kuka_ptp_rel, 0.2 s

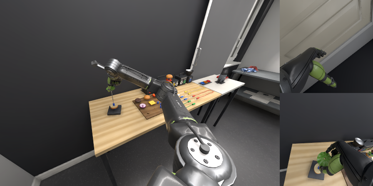R joints 84 55 -61 90 48 -93 87, 601 -383 212, 29 17 -94, 56 -83 2, 34, tips 15 12 124, 15 78 126, 6 45 62, -10 42 56, -22 42 51. L joints 61 30 -9 140 -4 -103 109, 454 289 474, 96 -25 12, -23 -96 -15, 96, tips 15 12 123, 21 -106 124, 4 -106 125, -13 -107 122, -28 -104 102. Torso joints 376. Base. Head -50 31. Camera 81 -70 518, 55 -66 -52, -77 -64 0

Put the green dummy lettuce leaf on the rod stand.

R: PTP_REL {A1 -0.76, A2 0.13, A3 -0.12, A4 0.26, A5 -0.30, A6 0.57, A7 0.44}
R: GRIP(19.2)
L: PTP_REL {A1 -0.05, A2 0.01, A3 0.02, A4 -0.04, A5 0.01, A6 0.07, A7 0.02}
